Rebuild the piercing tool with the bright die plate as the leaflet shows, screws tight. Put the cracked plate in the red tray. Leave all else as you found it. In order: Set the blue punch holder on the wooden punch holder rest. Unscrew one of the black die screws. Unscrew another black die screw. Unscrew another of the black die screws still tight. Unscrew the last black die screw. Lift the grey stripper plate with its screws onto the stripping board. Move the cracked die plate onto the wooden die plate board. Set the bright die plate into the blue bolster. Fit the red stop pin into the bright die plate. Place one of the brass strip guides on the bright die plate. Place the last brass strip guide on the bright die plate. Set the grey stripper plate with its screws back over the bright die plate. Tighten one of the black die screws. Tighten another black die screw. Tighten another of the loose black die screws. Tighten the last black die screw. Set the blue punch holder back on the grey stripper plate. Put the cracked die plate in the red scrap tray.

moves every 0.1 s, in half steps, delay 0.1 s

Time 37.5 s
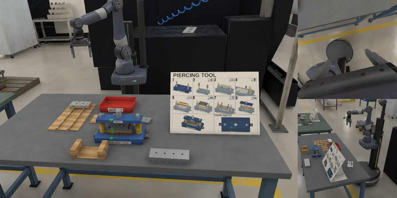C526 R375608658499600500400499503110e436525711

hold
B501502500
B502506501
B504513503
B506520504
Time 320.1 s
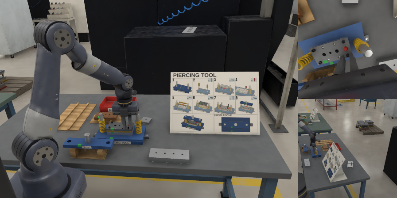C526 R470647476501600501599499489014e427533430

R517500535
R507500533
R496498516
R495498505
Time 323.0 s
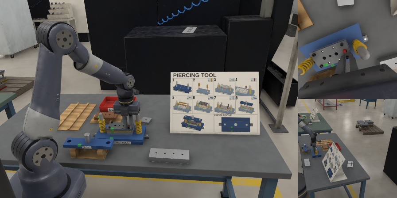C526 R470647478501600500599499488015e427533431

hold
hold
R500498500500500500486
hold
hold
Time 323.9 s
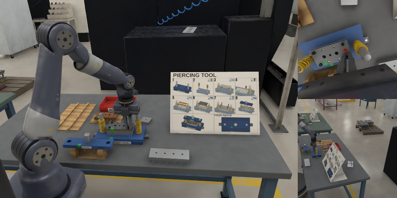C526 R470647478500600500598500478009e427533432

R500500498500580500500
R500498498500564500500
R500498500500530500500
R500498500500508500511
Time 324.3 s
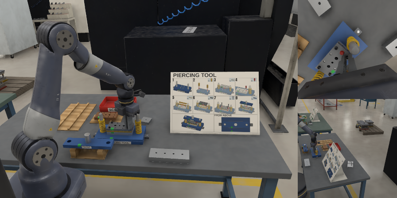C526 R470647478500600500576500435009e427533432

hold
hold
hold
hold
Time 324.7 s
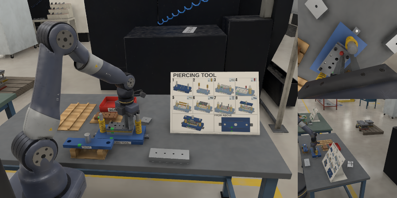C526 R470647478500600500575500434020e427533432

hold
R498478498
R496454497500494500500
R485442492502478500500
R474446484500460500540
R464462481500450500540
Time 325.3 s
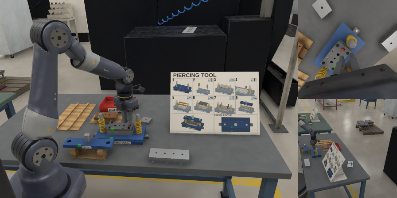C526 R468638477500600501582500442020e421530425

R462480480500444500540
R463492478500444500540
R463496478500444500535
R461498478500442500500
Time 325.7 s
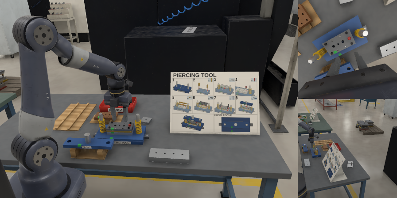C526 R460633473501600501598500480055e414527419

R463498478500442500500
R463498478500444502500
R461498478498444502500
R463498478498444500500
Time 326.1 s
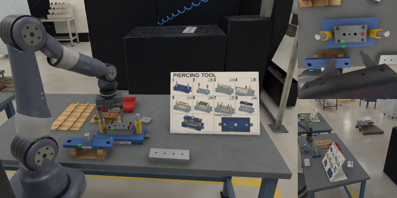C526 R452633468500600500597500523076e409526413

R462498480500442500500
R463498478500442500500
R463498478500444500500
R461498478500444500500
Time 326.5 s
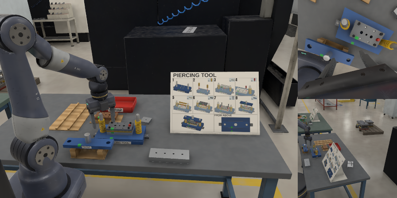C526 R444633464501600500578499562076e404525407

R463498478500444502500
R462498480500442502500
R462500480500444500500
R463502478500446500500
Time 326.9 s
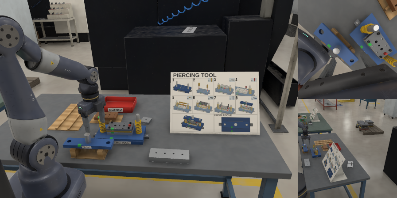C526 R435633459501600500545500589076e400525400

R466508481500448500500
R476520486500462502500
R485528492500478502500
R494518497
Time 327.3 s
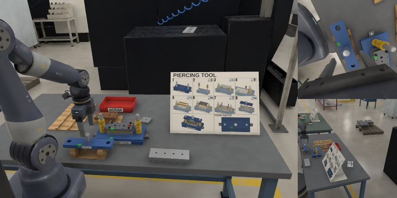C526 R429636456500600500514500599076e399525398

R500506500500498500500
hold
hold
hold
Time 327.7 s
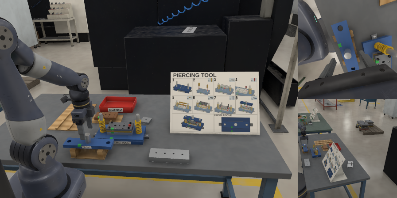C526 R428637456500600500512500599076e399525398

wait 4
R502520500
R502540502
R500550502
R500554500
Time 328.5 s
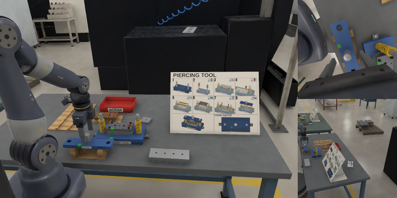C526 R429643456500600500512500599076e402525405

R500556500
R500554498
R500544500
R500530500
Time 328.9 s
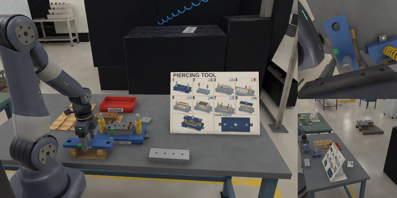C526 R428655456500600500512500599076e408526416

R500514500
hold
R500500498
R500500498500500500460
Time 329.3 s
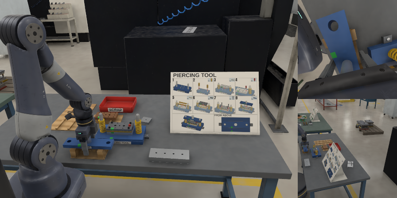C526 R428658456500600500512500599076e409526418

R502500500500500500460
R502500500500500500460
R500500500500500500460
R500500500500500500460
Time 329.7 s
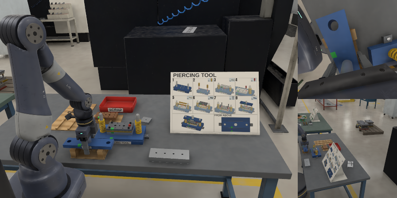C526 R429658456500600500512500599054e409526419

R500498500500500500490
R500498500500500500490
R500498500500500500490
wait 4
R500482500
R502466500
R502452502502500500500
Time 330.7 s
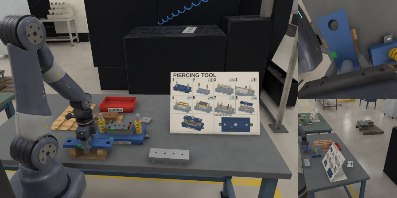C526 R428657456500600500512500599054e408526416

R502436502
R505428505
R514426512
R534432531
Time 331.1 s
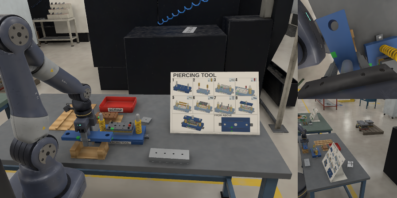C526 R429645457500600500512500599054e402525404

R553450550
R568454563
R571458567
R573462567
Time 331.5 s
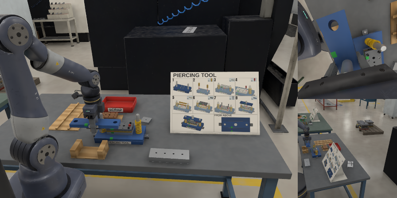C526 R441635468500600500512500599054e407525412

R571470567
R566476560
R559482553
R539498534
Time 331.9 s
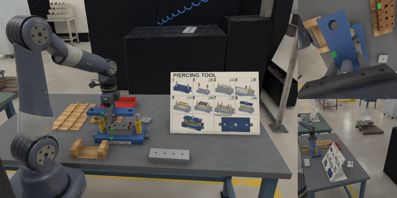C526 R454631480500600500512500599054e414527422

R518512517
R503508505
R498494498500500498500
R498486498
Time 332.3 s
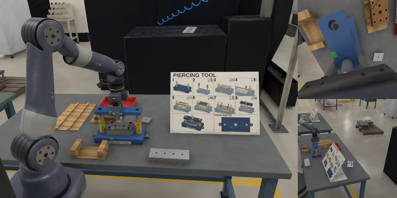C526 R460635485500600500512500599054e419530428

hold
hold
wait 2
R499488496
hold
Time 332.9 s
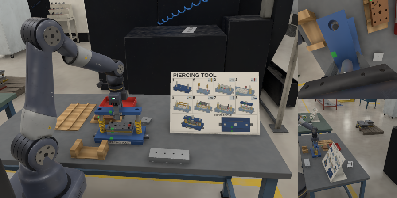C526 R460634485501600500512500599054e419530427

hold
hold
R500496498
R500504498502502500500
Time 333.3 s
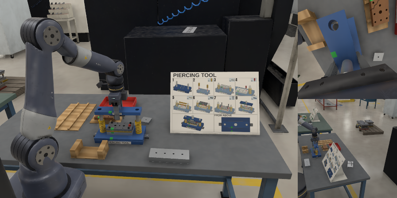C526 R460635485501600500512500599054e419530428

R500506498
R498500498
R498494498
hold
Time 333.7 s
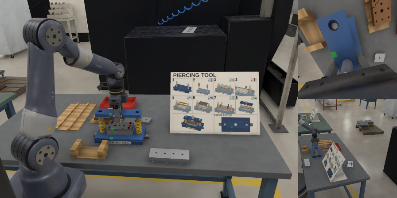C526 R460637485500600501512499599054e419530429

hold
hold
R500508498
R500524498
R498526498
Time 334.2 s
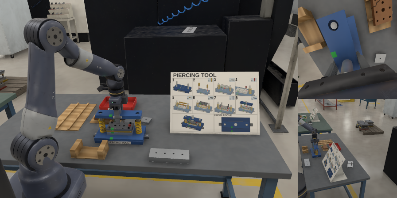C526 R460641485501600501512499599054e421531430

R498526498500500500518
R498512498
hold
R498500498
